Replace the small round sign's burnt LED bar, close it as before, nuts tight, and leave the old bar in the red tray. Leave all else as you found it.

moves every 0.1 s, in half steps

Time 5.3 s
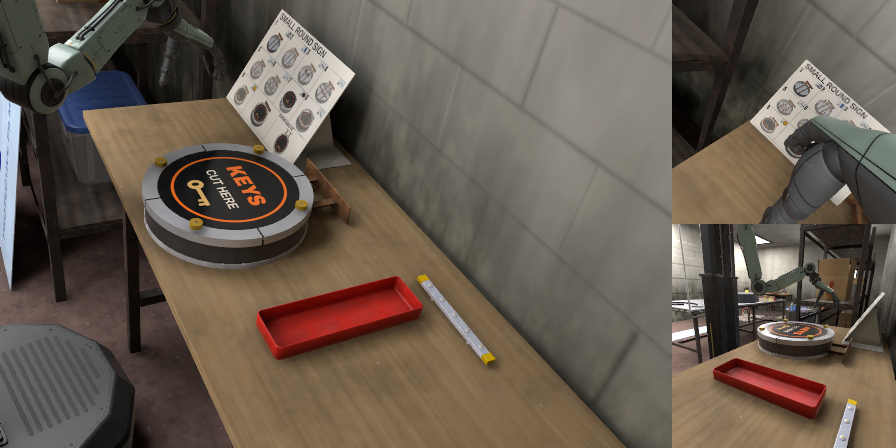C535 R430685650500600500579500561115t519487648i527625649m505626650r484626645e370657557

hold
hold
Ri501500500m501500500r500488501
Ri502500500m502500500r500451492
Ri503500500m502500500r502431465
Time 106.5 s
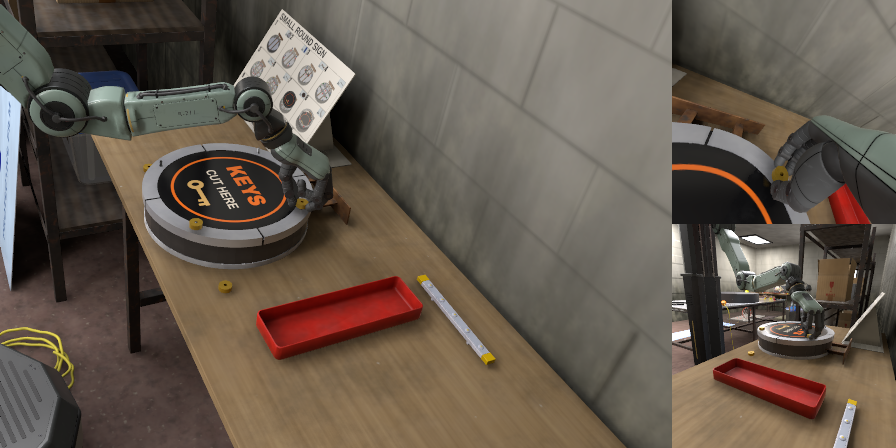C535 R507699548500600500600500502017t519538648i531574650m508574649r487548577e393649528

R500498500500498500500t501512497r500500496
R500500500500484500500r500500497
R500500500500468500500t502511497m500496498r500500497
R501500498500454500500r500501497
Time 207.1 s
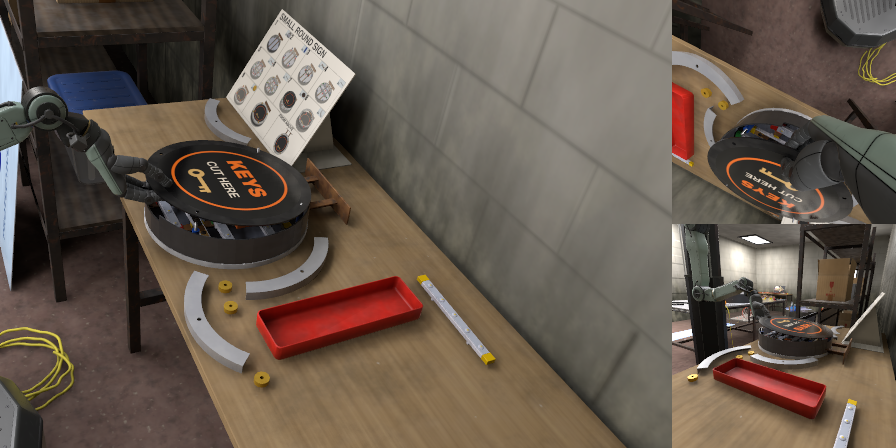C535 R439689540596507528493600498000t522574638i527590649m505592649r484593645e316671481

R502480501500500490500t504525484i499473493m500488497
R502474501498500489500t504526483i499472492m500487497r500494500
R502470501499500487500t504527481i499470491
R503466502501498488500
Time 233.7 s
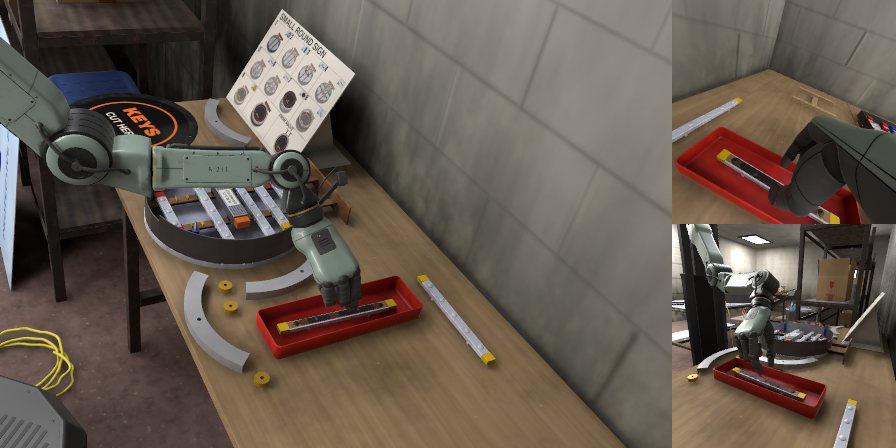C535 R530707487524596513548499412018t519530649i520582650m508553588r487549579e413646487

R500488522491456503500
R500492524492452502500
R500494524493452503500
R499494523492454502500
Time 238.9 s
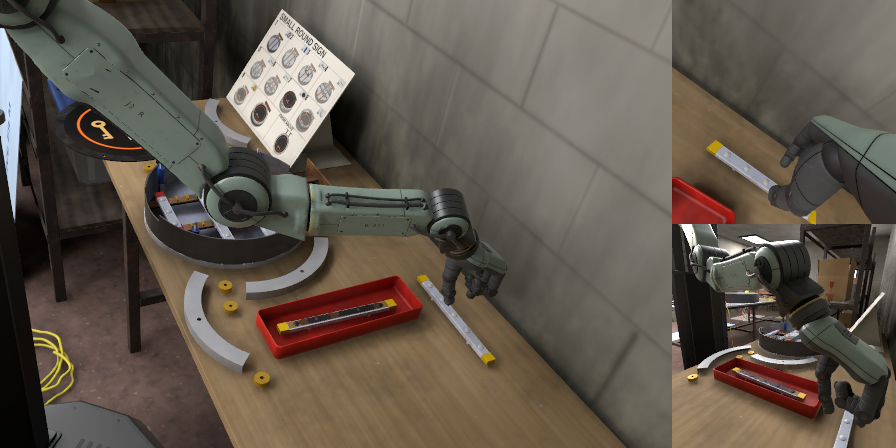C535 R589707495500600500590500545018t519530649i520582650m508552590r487549579e479641468

R503526499
R498508499
hold
hold
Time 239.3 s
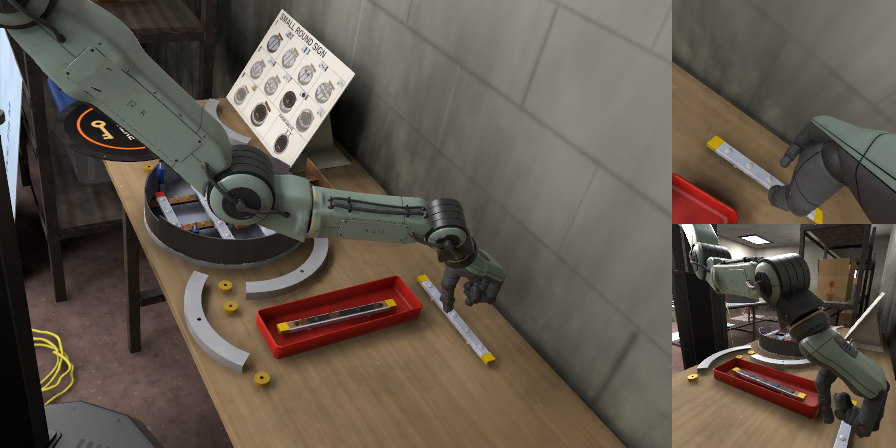C535 R589710495500600500590500545018t519530649i520582650m508552590r487549579e480640468

R501518503
R502536504
R502542504502502501500
R502536501
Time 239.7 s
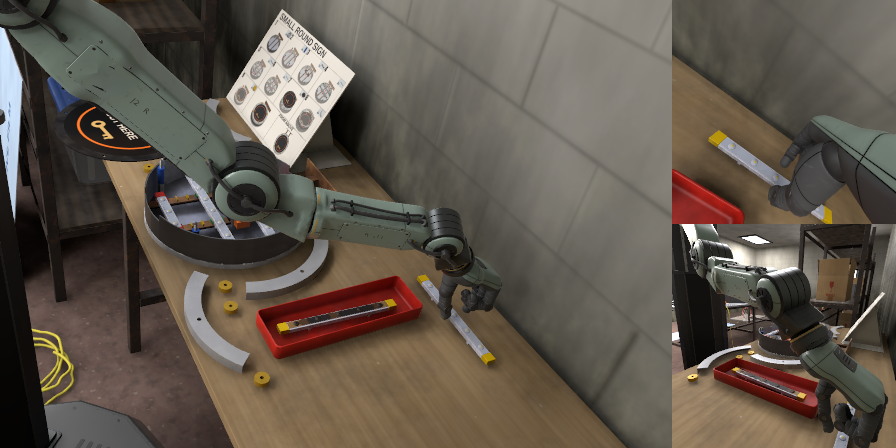C535 R590716495500600500590500544018t519530649i520582650m508552590r487549579e482638468

R500522500
R500506500
hold
hold
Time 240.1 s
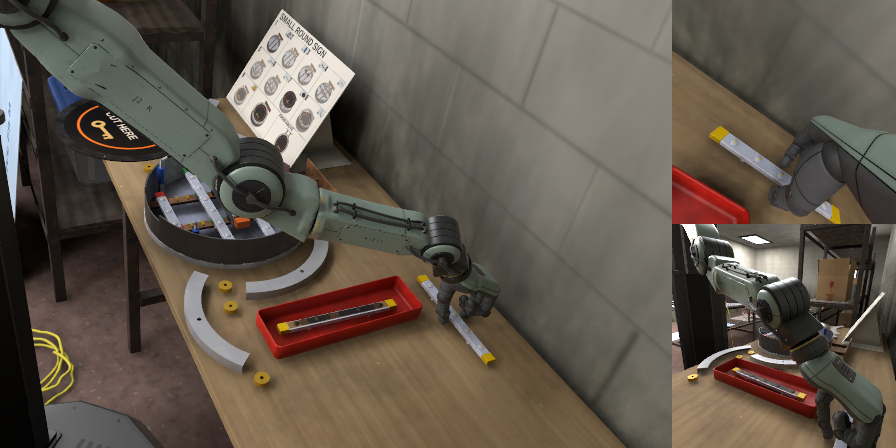C535 R590719495500600501590500544018t519530649i520582650m508552590r487549579e483637468

Rt500503500i500499500
Rt500506500i500496500
hold
Rt500505500i500495500
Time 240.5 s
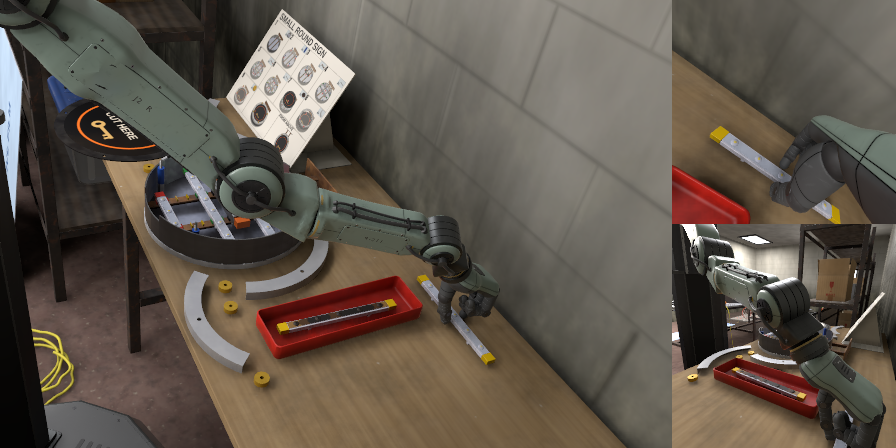C535 R590719495500600501590500544011t519535649i520579650m508552590r487549579e483637468

Rt500505500i501495500
Rt500505500i501495500
Rt500505500i501495500
Rt501506498i501494498m500500499
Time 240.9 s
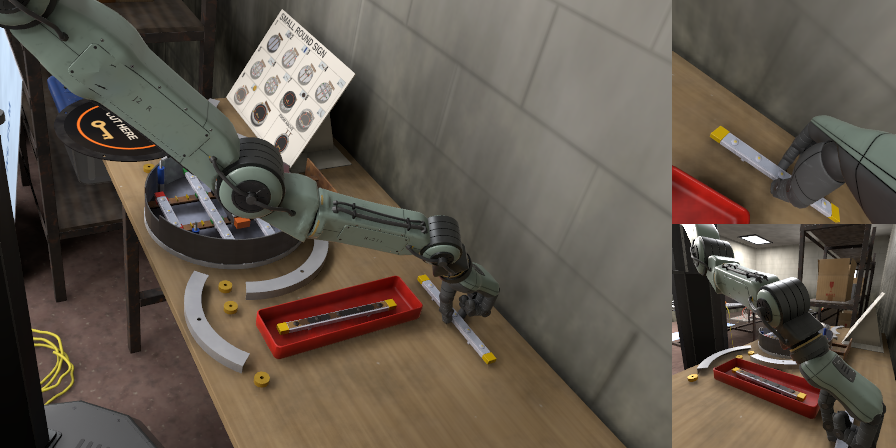C535 R590719495500600501590500544005t520539649i521575651m508552590r487549579e483637468

Rt502520493i503481493m500500497r500500497
Rt504533486i506469486m500499496r500500496
R500498500t504536484i506466484m500500496
R500486500i507465484m500500496r500500497
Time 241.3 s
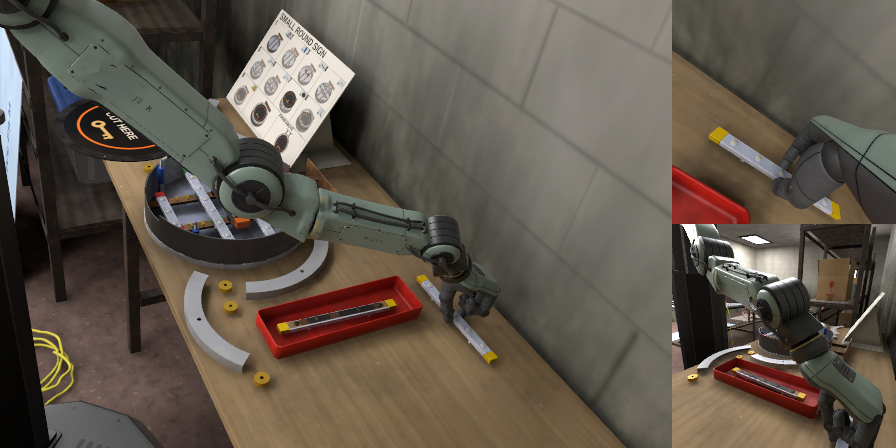C535 R590719495500600501590500544002t519541648i521573650m508552585r487549576e483637468

R500470500m500500496r500500497
R497446501m500500496r500500497
R493430500m500500496r500501497
R478438500500504500500
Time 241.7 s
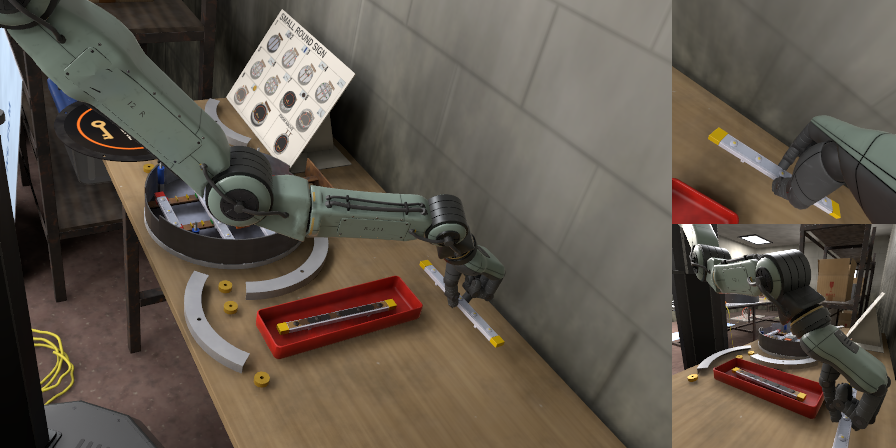C535 R589707495500600501590499543002t519542648i521574650m508552580r487549571e479641468

R458460501500508500500m500500496r500501497
R446472502499508502500
R438472502499510502500m500501498r500501497
R430470500499512502500
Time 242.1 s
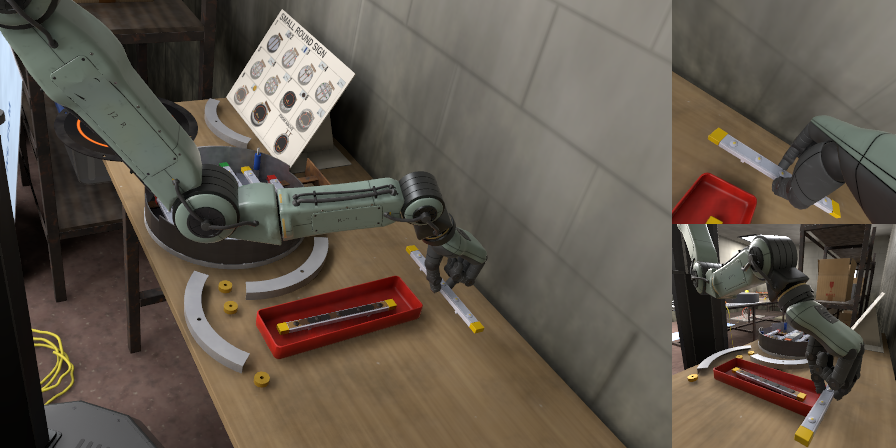C535 R578701496501600500593499538002t519542648i521574650m508552577r487550569e467651468

R422470500499512502500t506534485m500502499r500502499
R417466501499514502500
R414466502499516502500
R413466504501514503500
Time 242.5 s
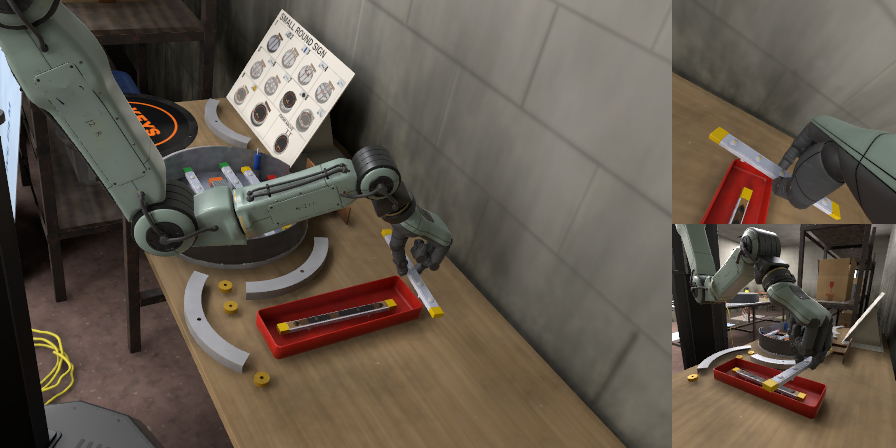C535 R558692496501600500597499526003t519542648i521574650m509554576r487552568e451661468

R421470502501514503500
R441476501499510502500
R463486501499506502500
R484494502
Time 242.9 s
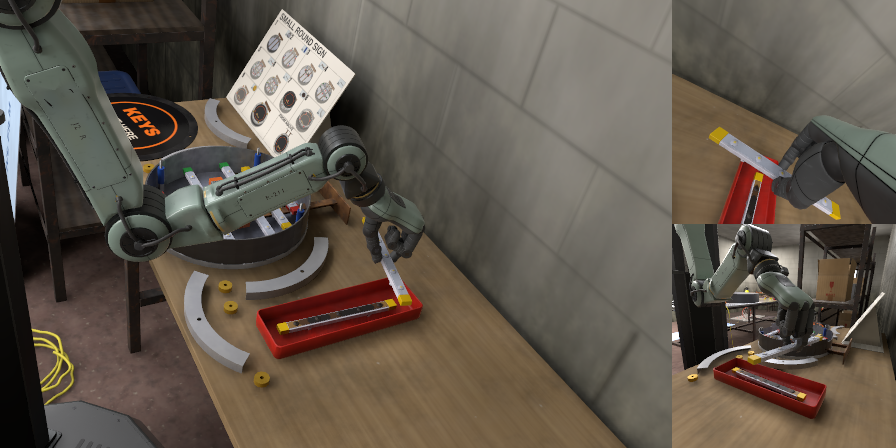C535 R547688496501600500598499519003t519542648i521574650m509554576r487552568e441665468

hold
R500500500
hold
hold
hold
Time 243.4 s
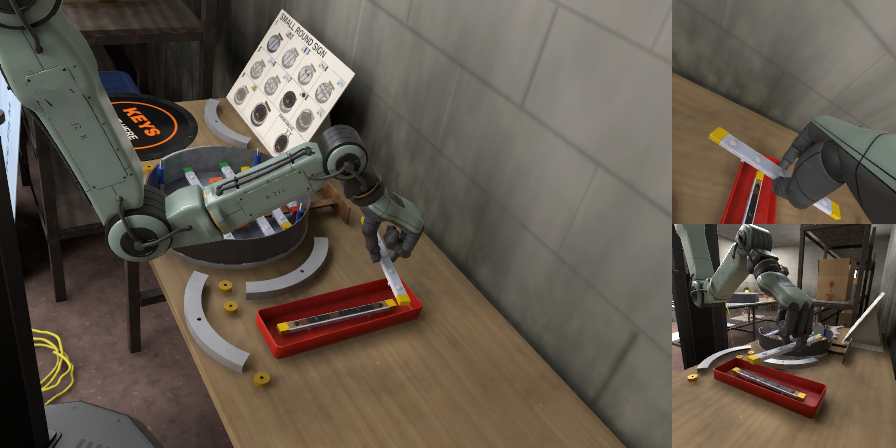C535 R547688496500600500598500519003t519542648i521574650m509554576r487552568e441665468

B496500502
B489500506
B479500511
B470500516
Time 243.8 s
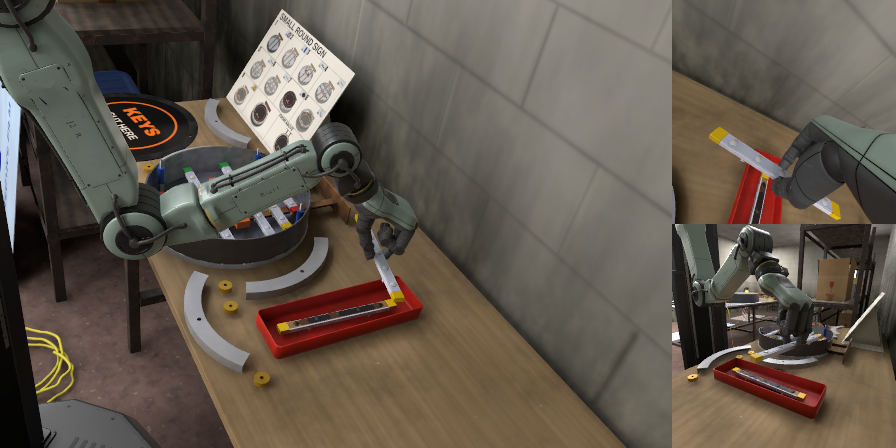C535 R543688499500600500598500521003t519542648i521574650m509554576r487552568e437665470

B462499521
R496498502 B455499525
B449499526
B444499528
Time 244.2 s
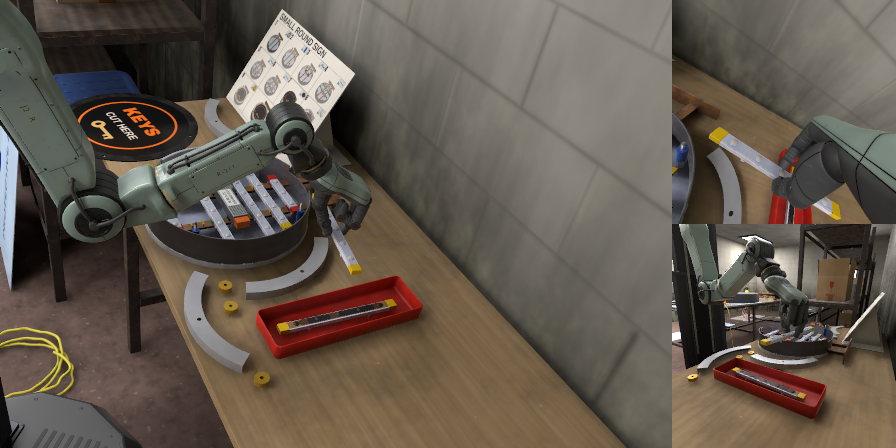C535 R520688514500600500596500528003t519542648i521574650m509554576r487552568e417665477

B441498531
B440498532
R499498501 B441498530
B442498529
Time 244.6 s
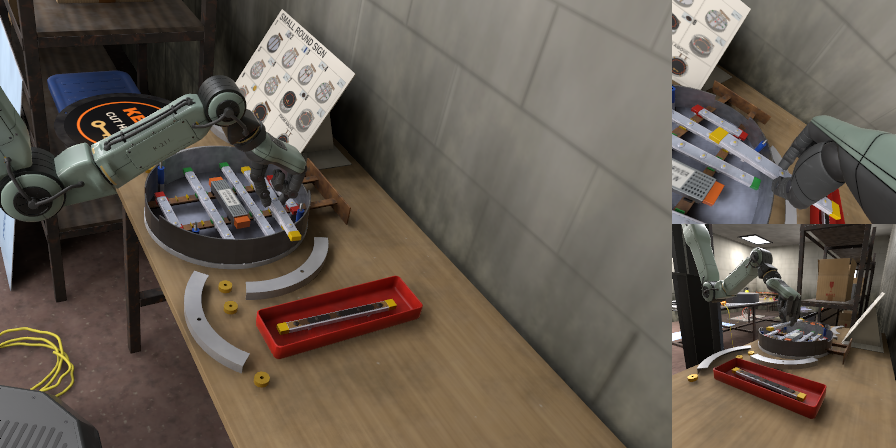C535 R489688532500600499593500537003t519542648i521574650m509554576r487552568e390665485

B445498528
B450499525
B456499522
B463499520
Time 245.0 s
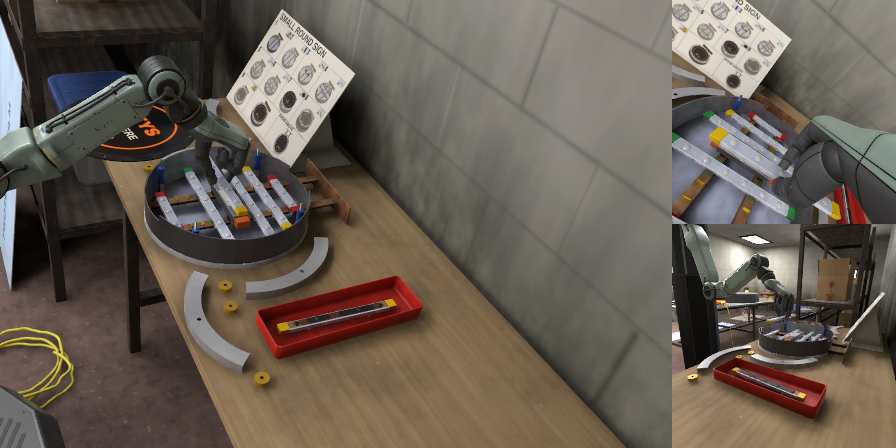C535 R461687545501600500590500544003t519542648i521574650m509554576r487552568e367665490

B472499515
R505502496 B480499509
B490500504
hold
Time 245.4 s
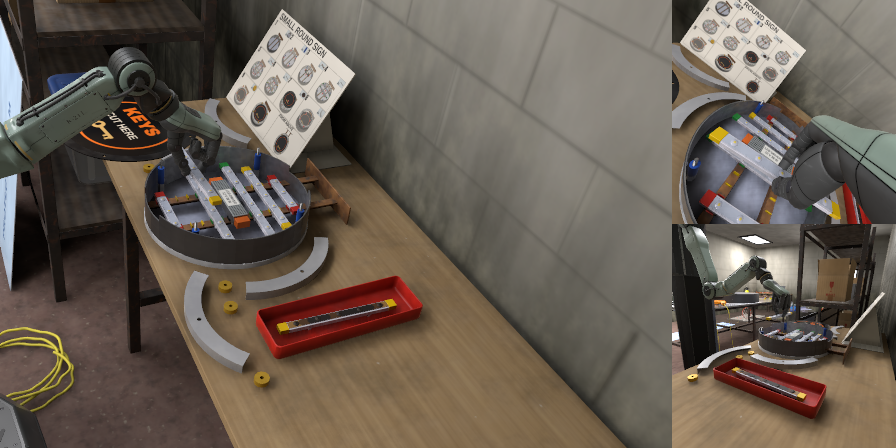C535 R449687549501600500588500547003t519542648i521574650m509554576r487552568e357665491

hold
hold
hold
hold
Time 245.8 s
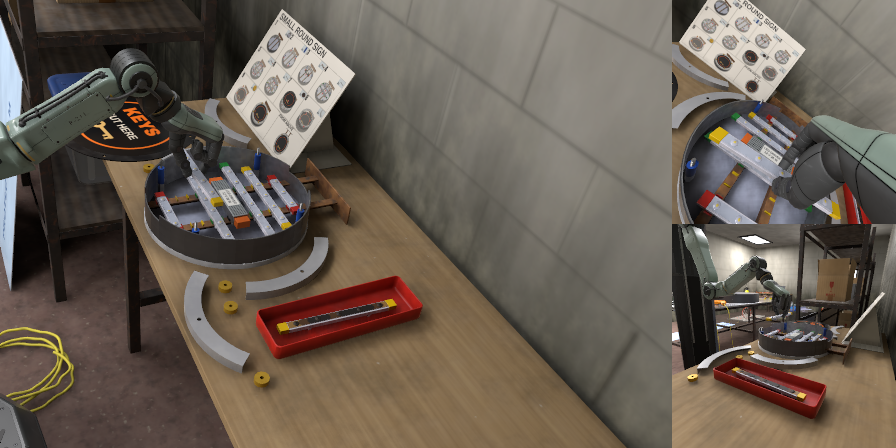C535 R450688548500600500588500547003t519542648i521574650m509554576r487552568e357665491

hold
hold
hold
R494514499501504502500
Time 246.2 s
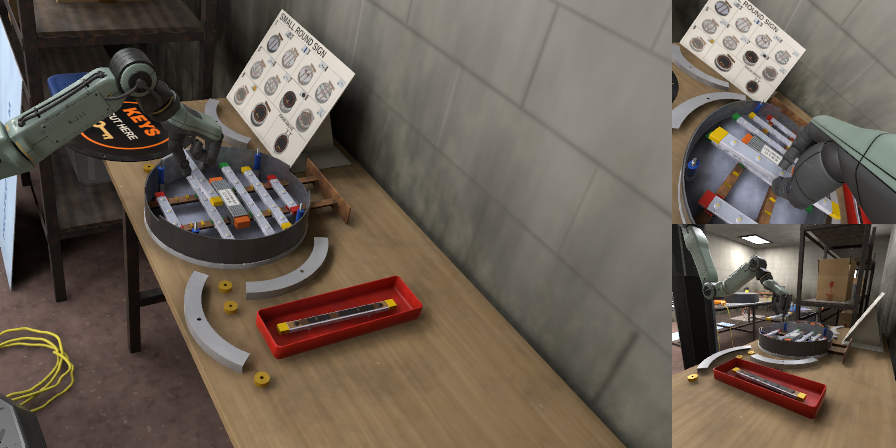C535 R450688549500600500588500547003t519542648i521574650m509554576r487552568e357665491

R488530502504508502500
R490548500504506502500
R497558500
R500564500
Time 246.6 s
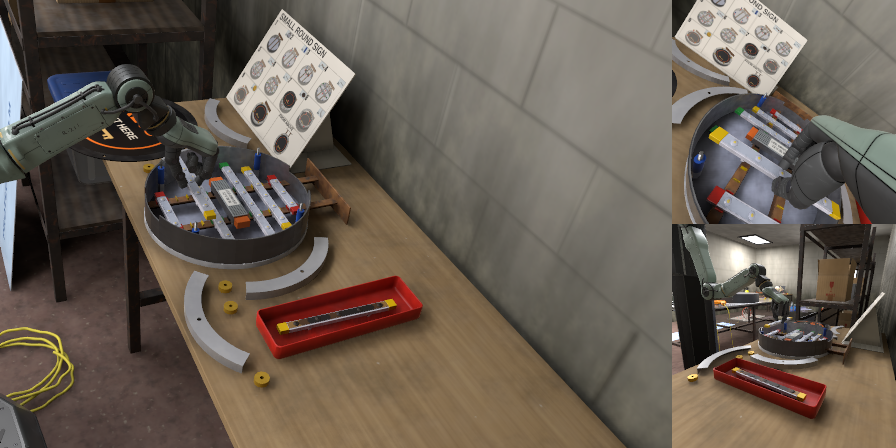C535 R448698549499600502590500544003t519542648i521574650m509554576r487552568e353666489

R500562500
R499556498
R499544498
R500524500
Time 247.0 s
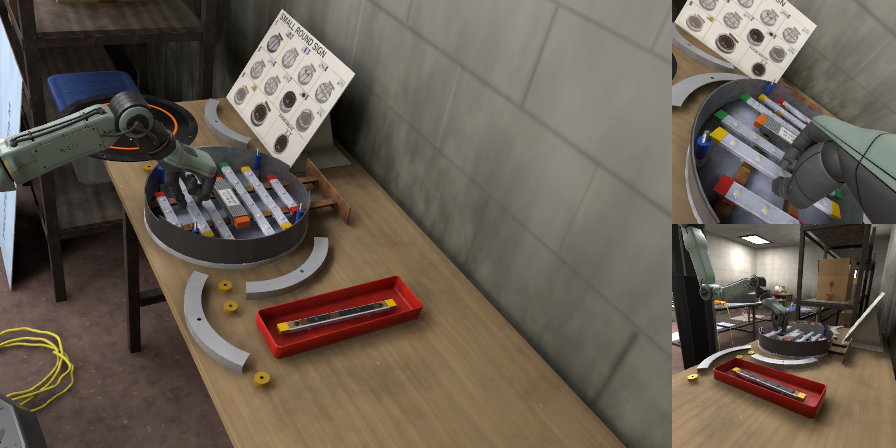C535 R448709549499600502590501544003t519542648i521574650m509554576r487552568e351667487

R500506500
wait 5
R500498500
hold
hold
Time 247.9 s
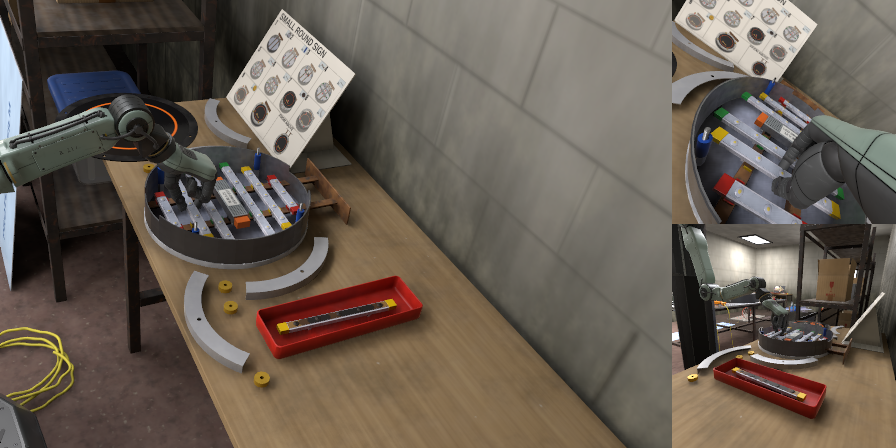C535 R448710549499600502590500544003t519542648i521574650m509554576r487552568e350667487

hold
R500506500
R498512501499502498500
R498514501
R499514498
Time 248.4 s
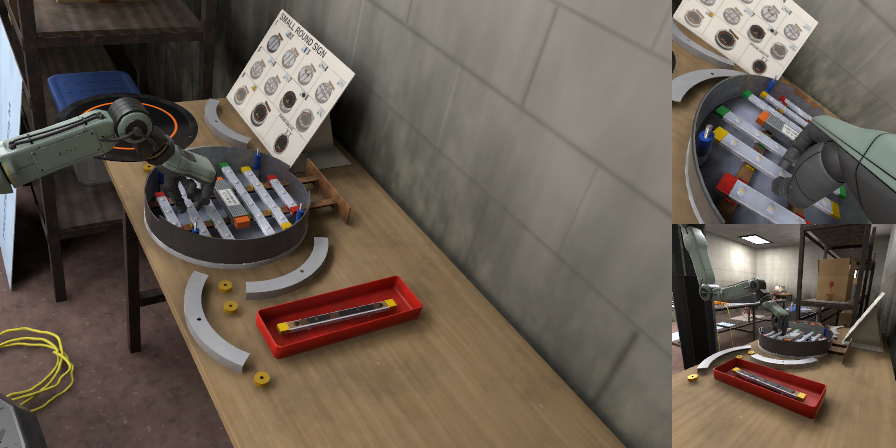C535 R448712549500600501590500543003t519542648i521574650m509554576r487552568e350667487

R500516497
R500518500
R500518500
hold
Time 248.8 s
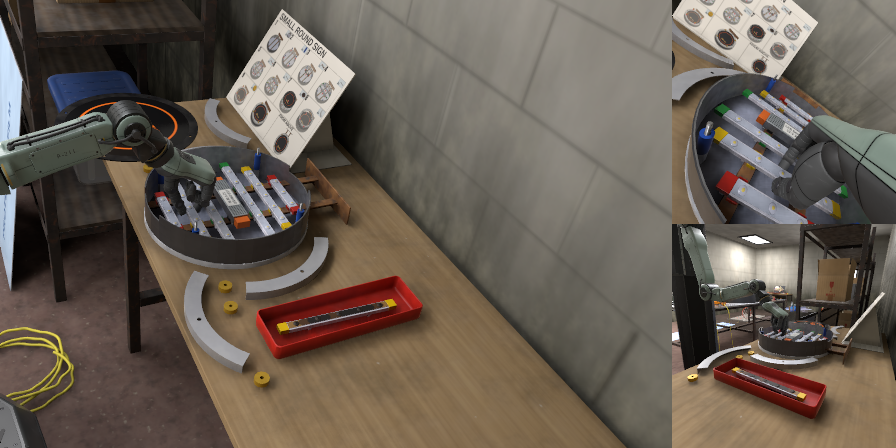C535 R448713549501600502590499543003t519541648i521573650m509554576r487552568e350667487

R500518500
R500516500
R499510498
R499502498
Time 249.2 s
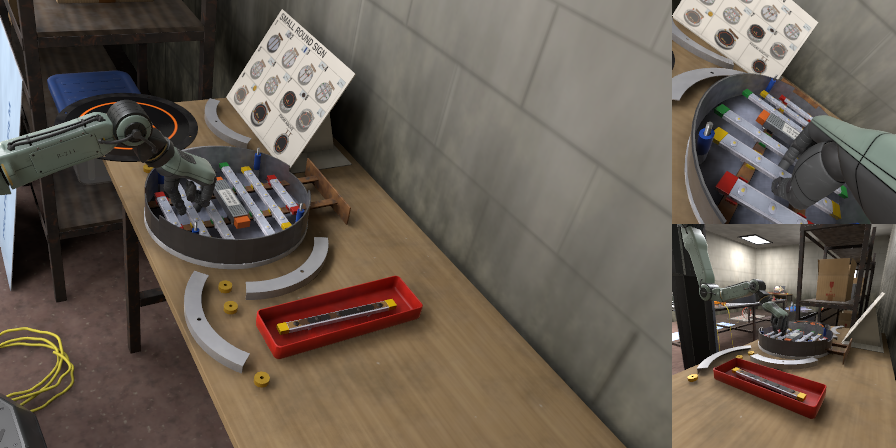C535 R448713549500600502590499543003t519541648i521573650m509554576r487552568e350667487

R499502498
hold
hold
Rt503519494i503482494
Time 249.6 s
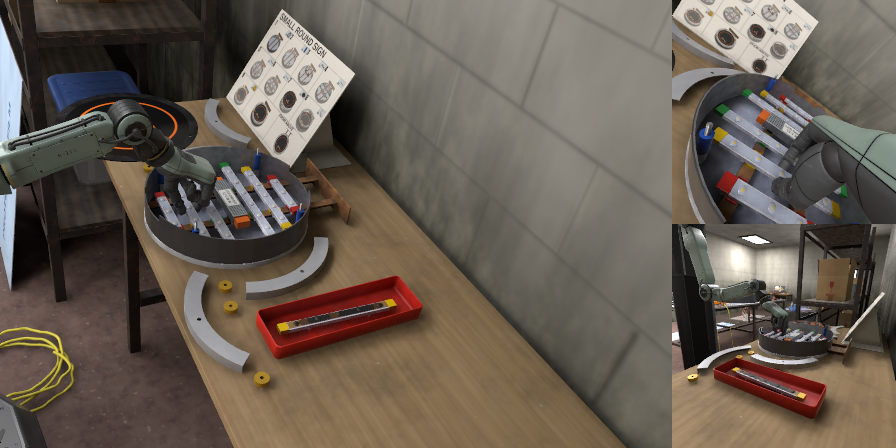C535 R448713549500600502590499543004t519541648i521573650m509554576r487552568e350667487

Rt500499500i500499500
Ri500501500
hold
R500502500t500500499
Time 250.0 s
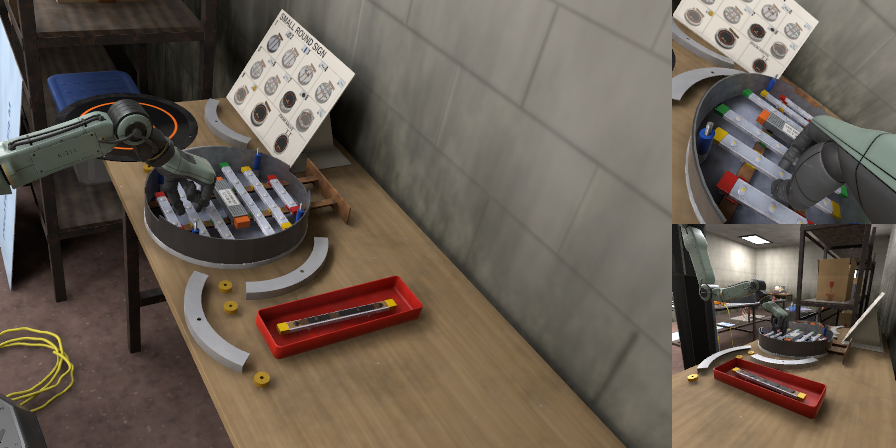C535 R448713549500600501590500543007t519539649i521575650m509554576r487552568e350667487

Rt500499500i500500499
Rt500495500i499504500m500500501r500500501
Rt501493500i499506500m500501504r500498505
Rt500495500m500498508r500499506
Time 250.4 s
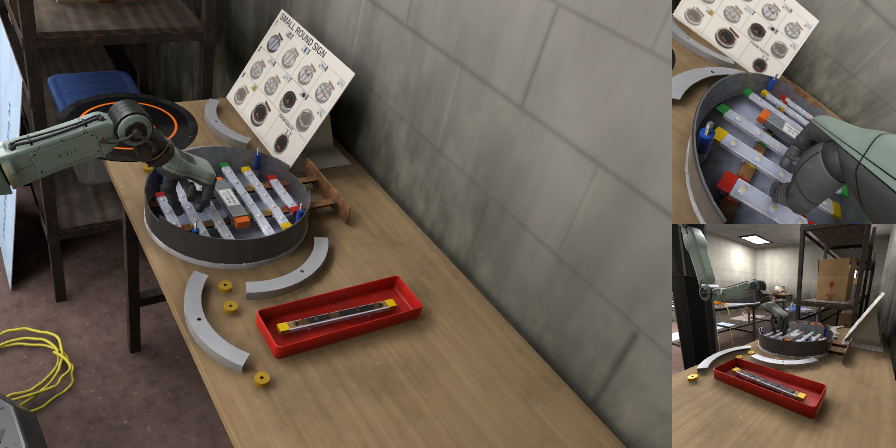C535 R448713549500600501590500543014t519534648i520580650m509555579r487551571e350667487

Rt500498500i500501500m499498509r500499506
R499496498t500498501r500499506
R500488497500498500500r500498505
R497482503i500498500m500500503r500498504
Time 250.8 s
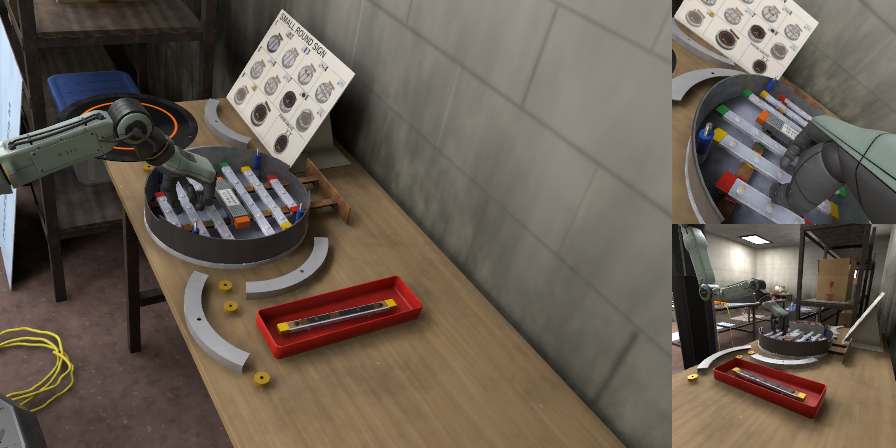C535 R448712549500600501590500544014t519533649i520581650m508552586r487549578e350667487

R493482511501500502500r500499502
R491484517i500499500m500500503
R491490520t500501500
R491494517
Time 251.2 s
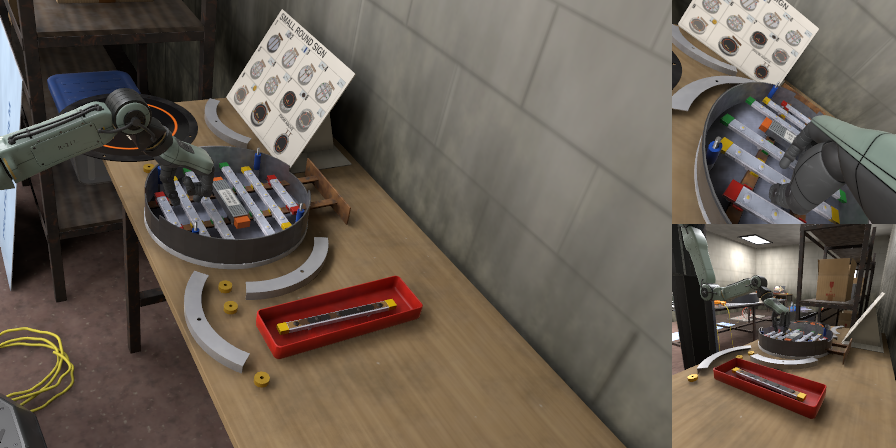C535 R446709552499600502590500544014t519533649i521579650m508552589r487548580e350667488

hold
hold
hold
Rt500504500i500497500
Rt500506500i500496500
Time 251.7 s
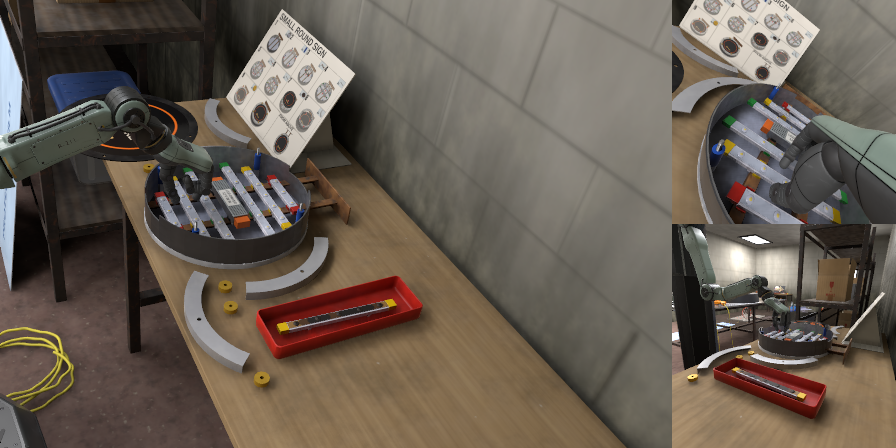C535 R446709553499600502590500544013t519533649i521579650m508552589r487548580e350667488

Ri500496500
Rt500505500i500496500
Rt500505500i500496500
Rt500505500i501495500
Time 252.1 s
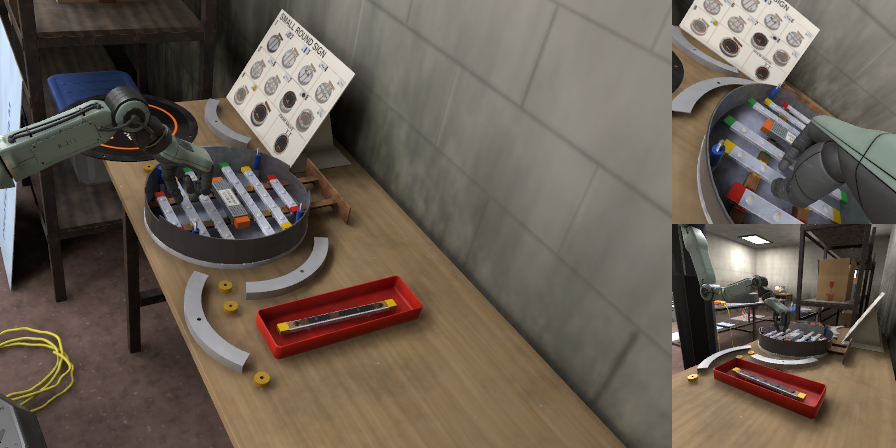C535 R446709553499600502590500544003t519541649i521574650m508552590r487548580e350667488

Rt500505500i501495500
Rt500505500i501495500
Rt500505500i500495500
Rt500505500i500495500
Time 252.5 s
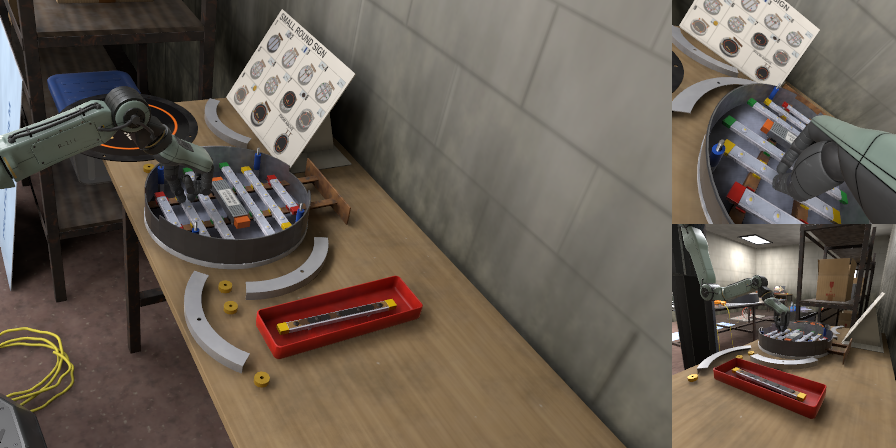C535 R446709553499600502590500544000t520547649i522567650m508552590r487548580e350667488

R500504500i501495500
R500510500t500504499i501496499
R502514499t501513496i502488496m500500497r500500498
R502518499m500500496r500500496
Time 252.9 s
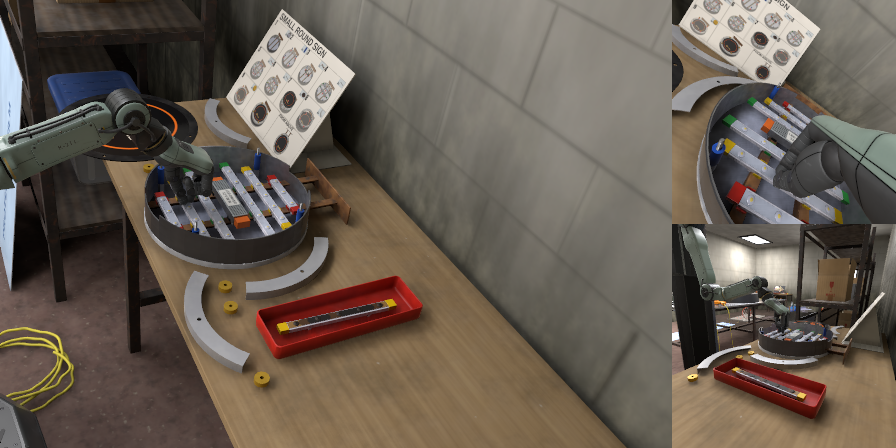C535 R446710553499600502590500544000t520549649i522564650m508552589r487548580e350667488

R499522498500500500500t501517494i502485494m500500496
R499530498t501512496i502491497m500500496r500500496
R500532497t501508497i501494498r500501497
Rr500501499
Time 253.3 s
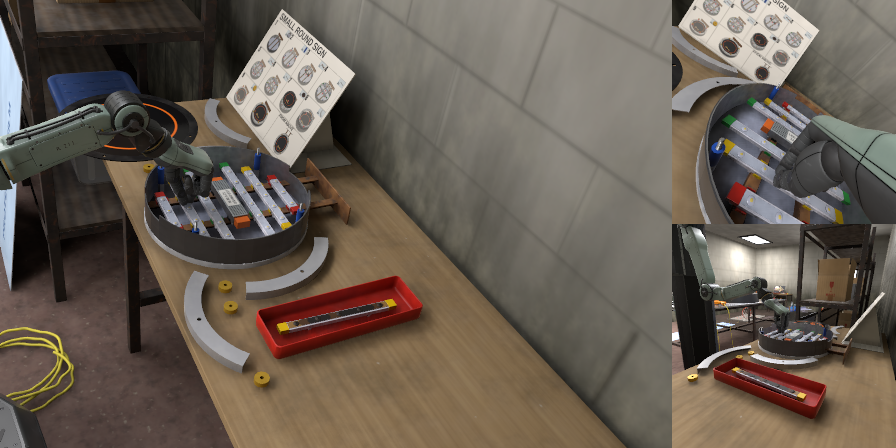C535 R446710553501600503590498544000t519550649i523563650m508552583r487549574e350667488

Rm500500501
Rr500500501
R497524497
R497512497r500500501
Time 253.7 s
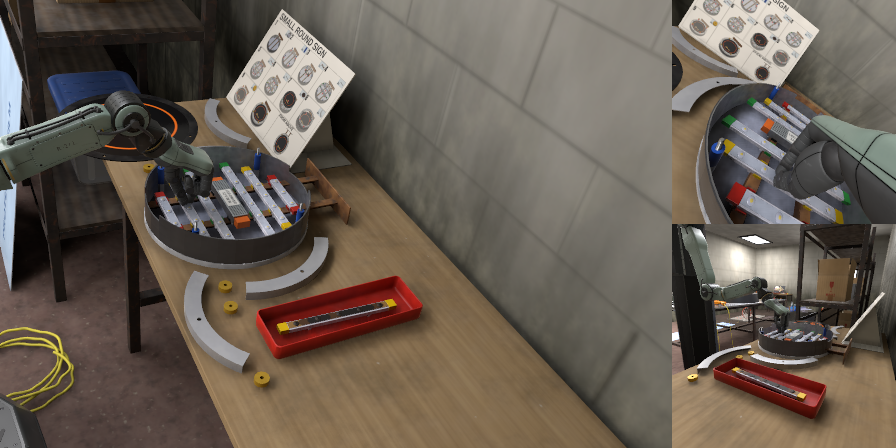C535 R446710553500600503590498544000t519549649i522563650m508552584r487549574e350667488

R497500497
R499488498
R499484498i501493498
Rt501510497i501492497
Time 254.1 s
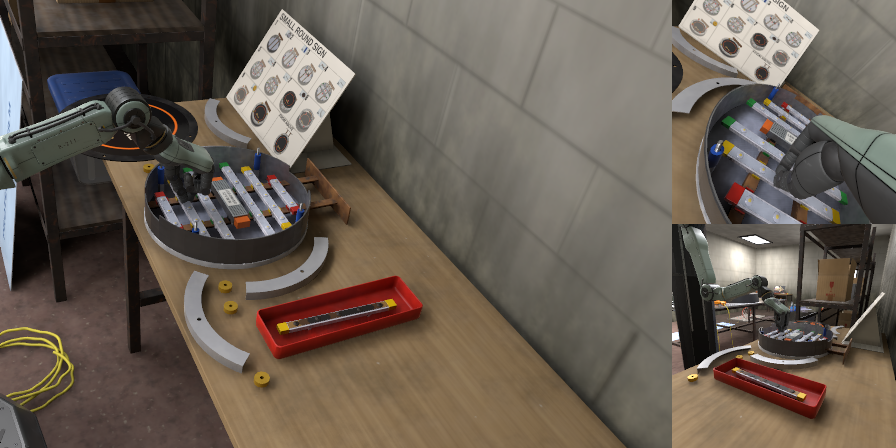C535 R446708553499600502590500544000t519550649i522564650m508552584r487549575e350667488

Rt501511497i502490497m500500499r500500499
Rt501512496i502490496
Ri502488496m500500498r500500498
Rt502513496
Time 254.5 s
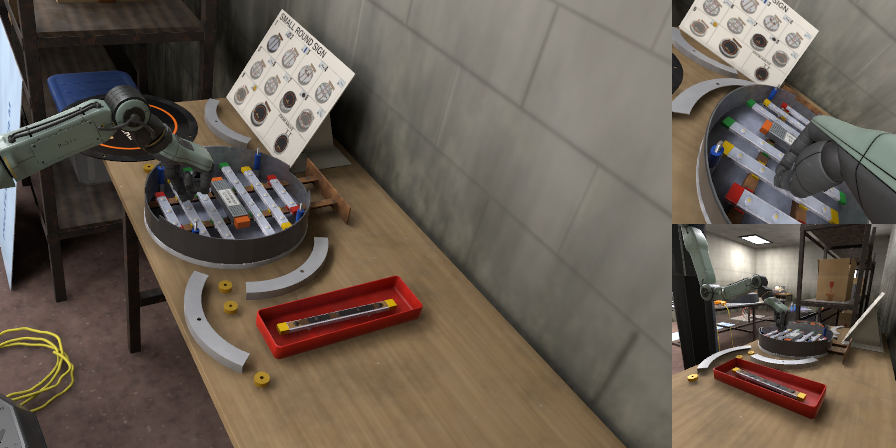C535 R446708553499600502590500544000t519550649i523564650m508552583r487549574e350667488

R500496500t502513495i502487495
R500484500t501506497i501494497m500500501r500500501
R502466499t500492499i499507499m500500505r500499504
R502440499t500483500i498515500m500500507r500499506
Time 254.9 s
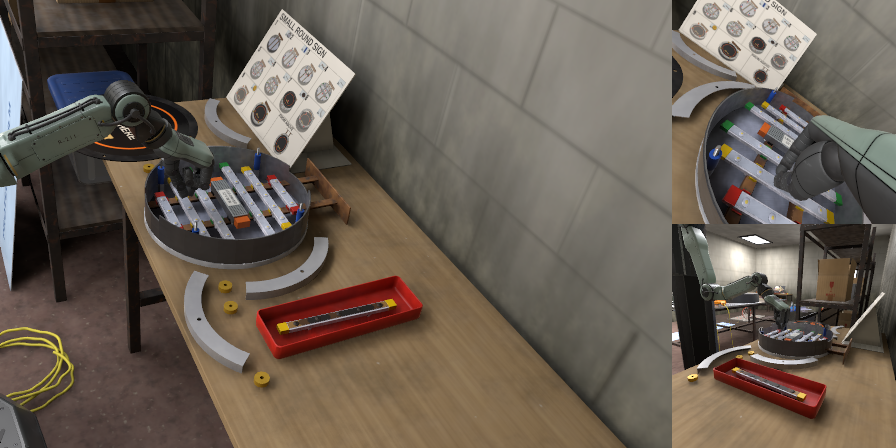C535 R446705553500600502590499544000t519550648i522564650m508552583r487549574e351667489

R500420500i498515501m500500503
R497428500m500500502r500500503
R500450500
R500474500
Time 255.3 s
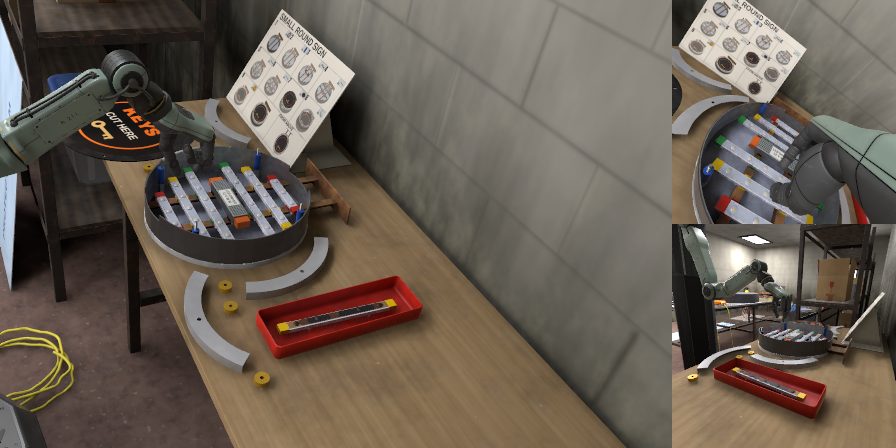C535 R446689553500600502590499544013t519533649i520579650m508552589r487548580e354666491

R500492500m500500501
hold
hold
Ri500501500
Rt500496501i500507501m500500504r500500501
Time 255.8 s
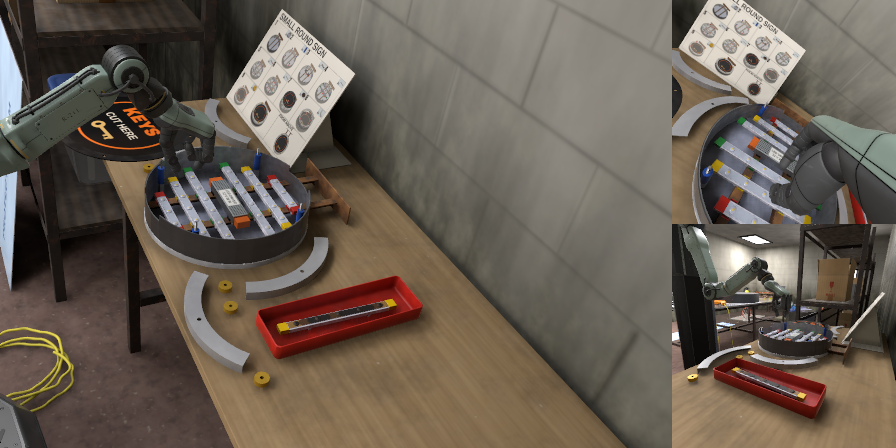C535 R446688553499600502590500544014t519533649i520580650m508552590r487548580e355665491

Rt500482503i500522503m499506526r500499515
Rt500466502i503535501m497533551r498510543
Rt501462497i506535496m497563550r496554561
Rt501473496i506522495m498558528r496573545
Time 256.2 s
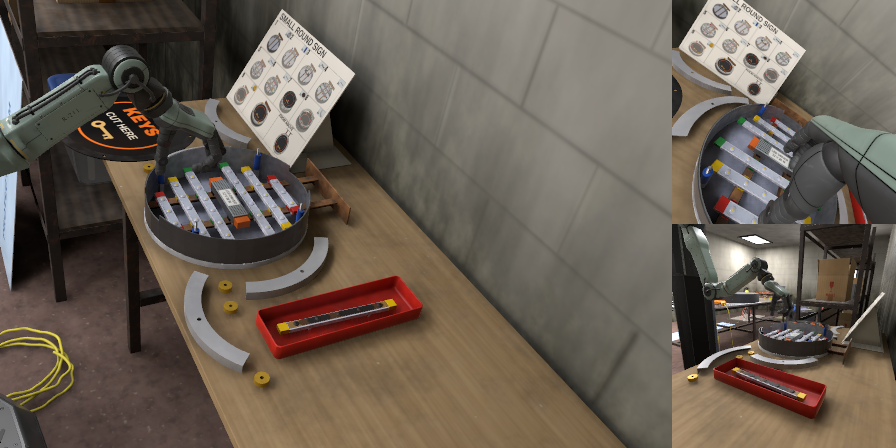C535 R446688553499600502590500544094t520495649i525617651m504600648r483580641e355665491

Ri504511497m501538507r500561516
Rm501517500r501525500
Rr501510499
R500498500t500501500i500501500m500499500r500501499
